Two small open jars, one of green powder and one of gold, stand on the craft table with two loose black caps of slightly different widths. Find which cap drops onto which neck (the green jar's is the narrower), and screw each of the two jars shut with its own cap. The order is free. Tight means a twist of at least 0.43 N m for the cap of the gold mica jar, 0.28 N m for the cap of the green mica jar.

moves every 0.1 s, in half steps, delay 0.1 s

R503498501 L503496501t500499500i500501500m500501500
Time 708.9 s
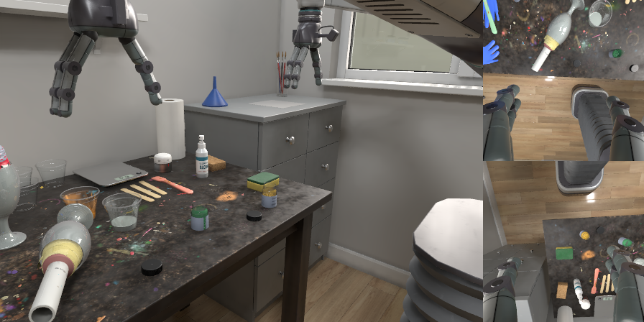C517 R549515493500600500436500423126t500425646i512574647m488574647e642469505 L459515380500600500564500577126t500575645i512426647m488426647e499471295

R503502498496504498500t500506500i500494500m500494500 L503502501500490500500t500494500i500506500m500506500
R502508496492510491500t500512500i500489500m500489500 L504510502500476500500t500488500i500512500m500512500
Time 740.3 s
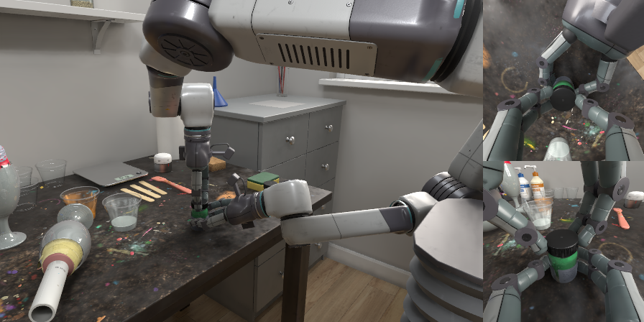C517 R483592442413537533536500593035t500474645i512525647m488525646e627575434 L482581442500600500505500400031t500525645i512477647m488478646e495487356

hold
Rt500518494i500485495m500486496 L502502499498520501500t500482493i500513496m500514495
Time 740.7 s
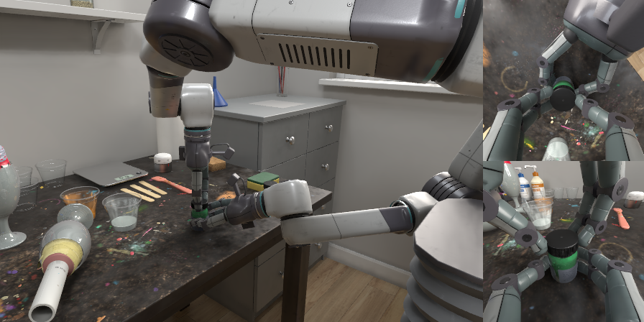C517 R483592442413537533536500593034t500474645i512525647m488525646e627575434 L482581442500600500501500400030t500525645i512477647m488478646e495487356

R503498501500492500500t500531487i500475491 L502502499500588500500t500469486m500524491
R503498501500488500500m500476492 L502502499500604500500i500524491
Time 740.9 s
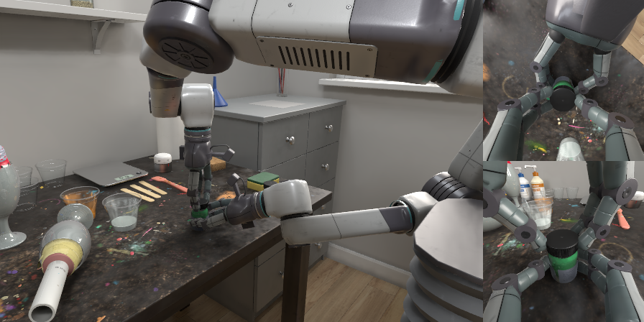C517 R483592442413537532534500594033t500474645i512525646m488525646e628575435 L482582442500600500471500404029t500524645i512477646m488478646e495488355

R504498502500486500500 L502502499500612500500
R502498503500484500500 L502502499500616500500
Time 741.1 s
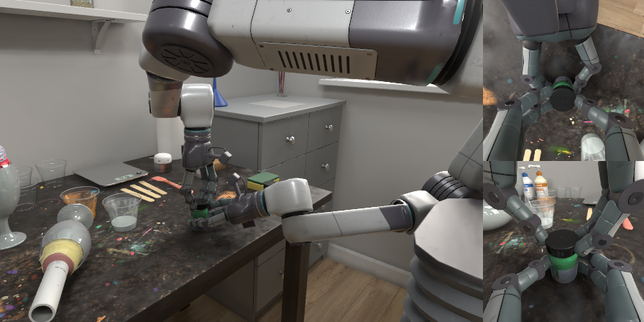C517 R483593442412538528530500595033t500475645i512525646m488525646e629575438 L482582442501600500438501422029t500524645i512477646m488478646e495490355

R502498503500482500500 L502502499499618503500
R502498503500480500500 L502502499499618503500e500508504
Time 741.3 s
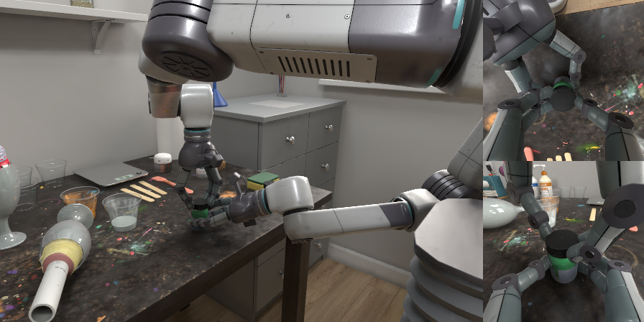C517 R483592442410538523525500597033t500474645i512524646m488525646e629575441 L482582442501600500412501453029t500524645i512477646m488478646e495491354

R502498503500480500500 L502502499500618500500
R503498505500480500500 L502502499500616500500
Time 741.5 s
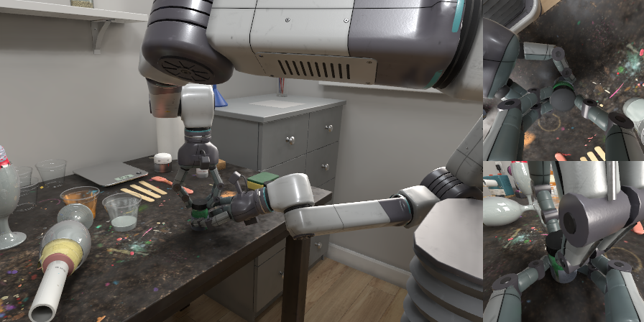C517 R483593442409538518520500598033t500474645i512524646m488525646e630574443 L482582442500600500401500483029t500524645i512477646m488478646e495491355

R503498505500480500500 L502502499500616500500
R502498503500480500500 L502502499499616503500
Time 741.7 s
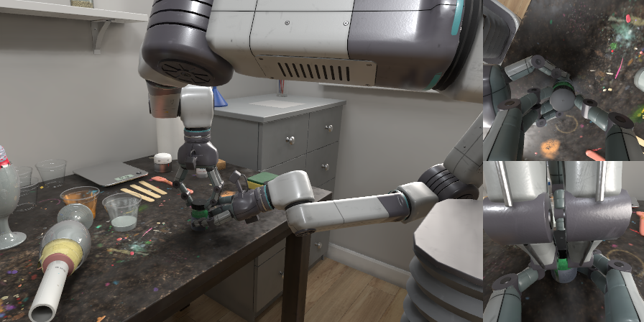C517 R483593442408538510511500599033t500474645i512524646m488525646e631573450 L482582442501600500406500534029t500524645i512477646m488478646e494492354

R502498503500480500500 L501502497499618503500
R502498503498480501500 L501502497500618500500e502508503
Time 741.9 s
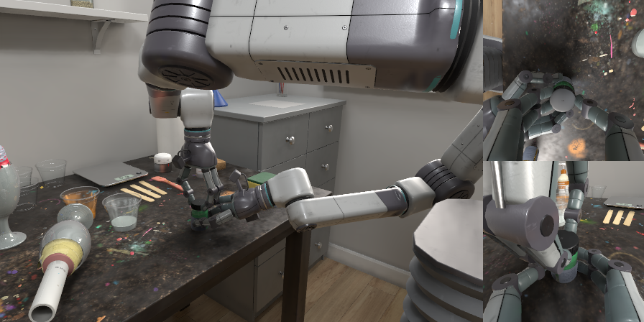C517 R483593442408538506506500600033t500474645i512524646m488525646e631572453 L482582442500600500420500560029t500524645i512477646m488478646e494493354

R502498503498480501500 L501504497500618500500
R504498502500480500500 L501504497500618500500
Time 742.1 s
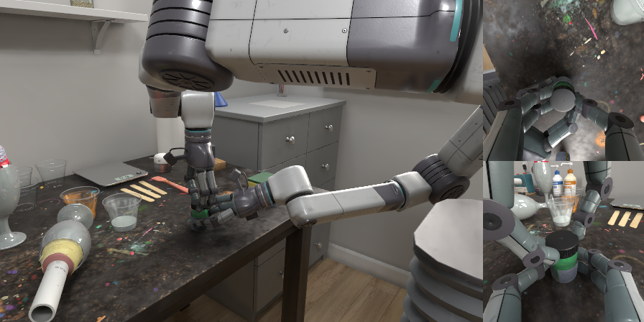C517 R483592442407538497497500600033t500474645i512524646m488525646e631568460 L482582443500600500461500592029t500524645i512477646m488478646e494493354

R504498502500480500500 L502504496500616500500
R504498502500480500500 L501502497500618500500
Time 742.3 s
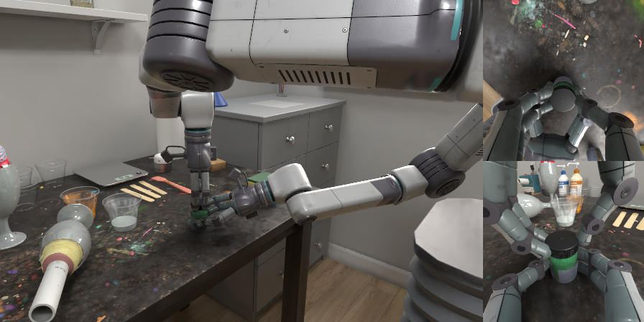C517 R483593442408538491490500600033t500474645i512524646m488525646e630566465 L482582442500600500501500600029t500524645i512477646m488478646e494494354

R504498502500482500500 L501502497501618502500
R504498502500482500500 L501504497500616500500
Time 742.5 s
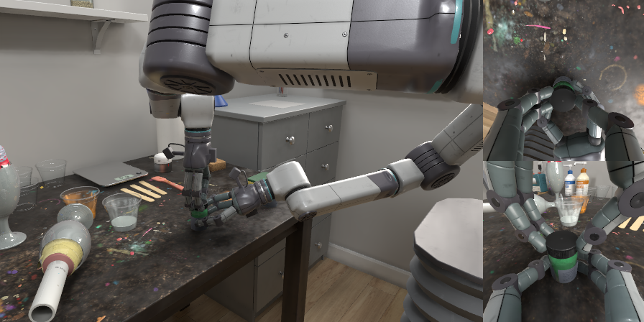C517 R483593442408538486485500599033t500474645i512524646m488525646e630564468 L482582443500600500532500595029t500524645i512478646m488478646e494495353

R504498502500482500500 L501504497500618500500e500508504
R503498501500486500500 L501504497500614500500
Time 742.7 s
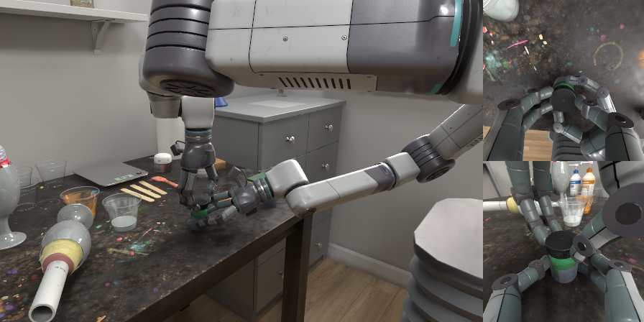C517 R483593443410538480478500598033t500474645i512525646m488525646e628559475 L482582443500600500575500566029t500524645i512478646m488478646e494496353

R503498501500490500500 L501504497500616500500
L500502496500616500500
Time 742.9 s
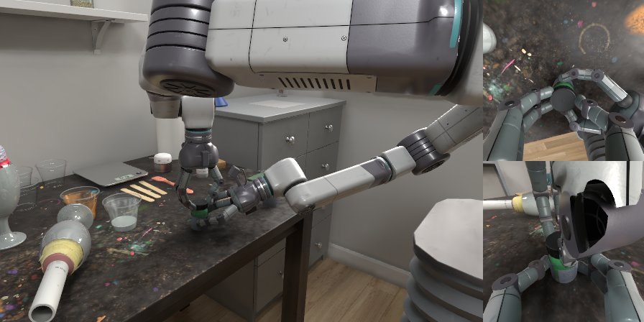C517 R483593443411538476474500596033t500475645i512525646m488525646e627556478 L482582443500600500595500531029t500524645i512478646m488478646e494496353

L500504496500614500500
L501504497500608500500
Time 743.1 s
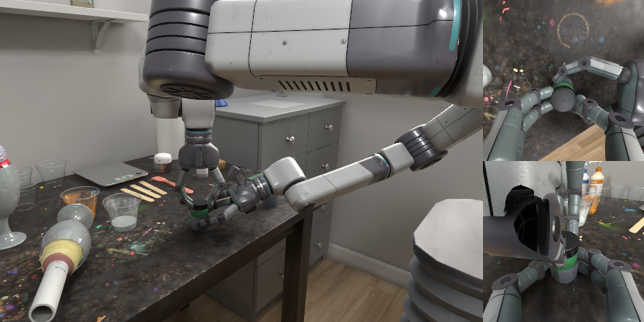C517 R483593443411538475472500596033t500475645i512525646m488525646e627556478 L482582443500600500600500500029t500524645i512478646m488478646e494497353

L501504497500604500500e503506505
L501504497500588500500
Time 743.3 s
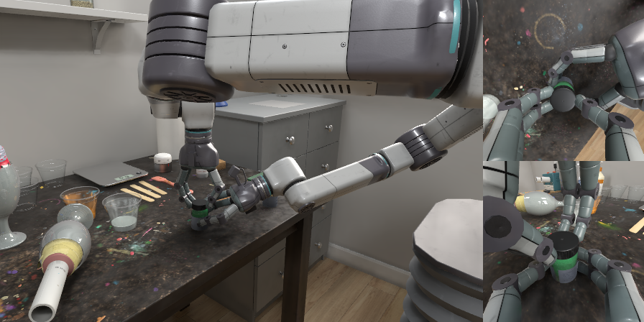C517 R483593443411538475472500596033t500475645i512525646m488525646e627556478 L482582443500600501589500454029t500524645i512478646m488478646e494497352

L501504497498574501500
L501504497497564499500
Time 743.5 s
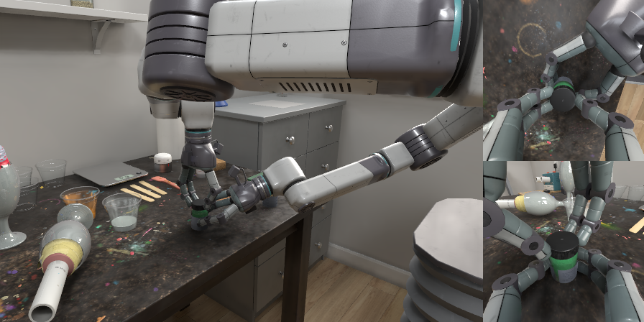C517 R483593443411538475473500596033t500474645i512524646m488525646e627556478 L482582443500600501572501431029t500524645i512477646m488479646e494497352

L501504497499554498500
L503504498500544500500
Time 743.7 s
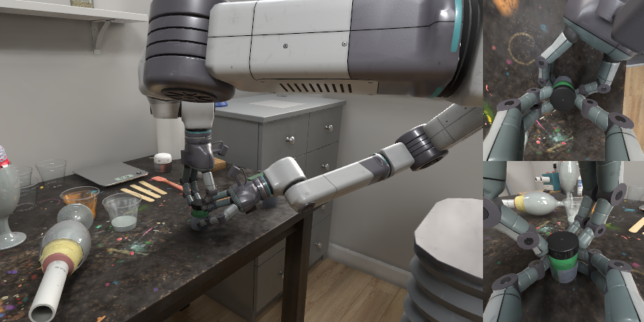C517 R483593443411538475473500596033t500474645i512524646m488525646e627556478 L482582442500600500556500417029t500524645i512477646m488479646e494498352

L503504498500534500500
L503504498498522501500
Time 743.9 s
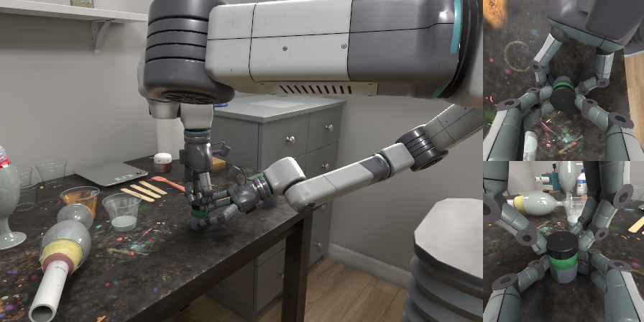C517 R483593443411538475473500596033t500474645i512524646m488525646e628556478 L482582442500600501547501412029t500524645i512477646m488479646e494498352

hold
hold
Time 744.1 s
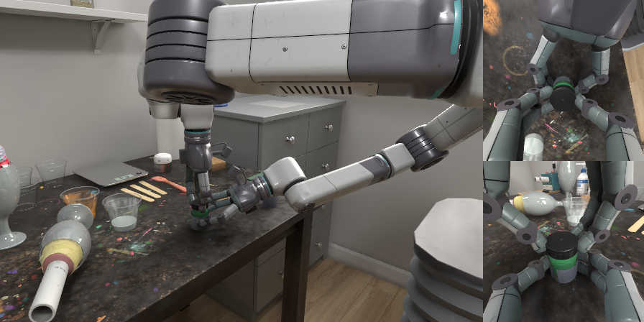C517 R483593443411538476474500596033t500474645i512524646m488525646e628556477 L482582443500600501541501409029t500524645i512477646m488479646e494498352

Rt500524491i500482495m500482495 Lt500477491i500519494m500517494
Rt500508498i500494499m500494499 L503504498499506498500t500492498i500507499m500506499
Rt500499500i500501500m500501500 Lt500501500i500499500m500499500
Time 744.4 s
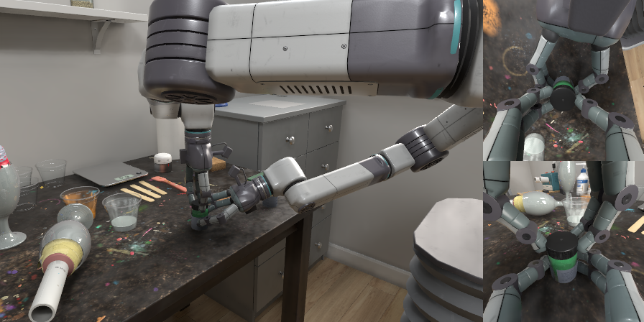C517 R483593443411538476474500596033t500474645i512524646m488525646e628556477 L482582443500600501541501409029t500524645i512477646m488479646e494498352

Rt500499500i500501500m500501500 Lt500501500i500499500
Rt500498500i500501500m500501500 Lt500501500i500498500m500498500
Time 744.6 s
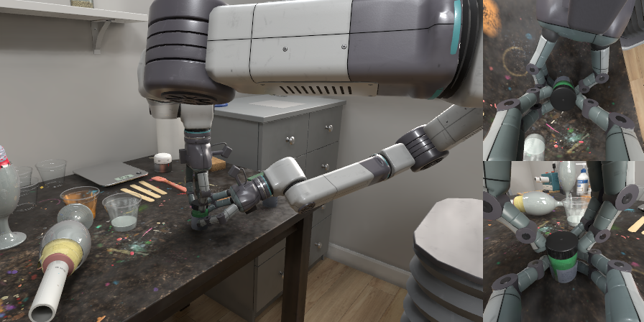C517 R483593443411538475473500596037t500472646i512526646m488526646e628556478 L481582443500600501540501408032t500526645i512475647m488479646e494498352

Rt500498500i500501500m500501500 Lt500501500i500498500m500497500
Rt500495500i500506500m500505500 Lt500505500i500494500m500492500
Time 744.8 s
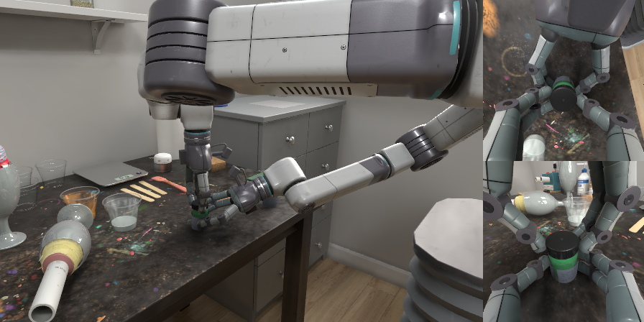C517 R483593443411538475473500596039t500471645i512527647m488527646e628556478 L481583442500600500539500408034t500527645i512474647m488477646e494498352

Rt500492500i500510500m500510501 Lt500508500i500494500m500490500
Ri500508500m500508501 L503496498t500506501
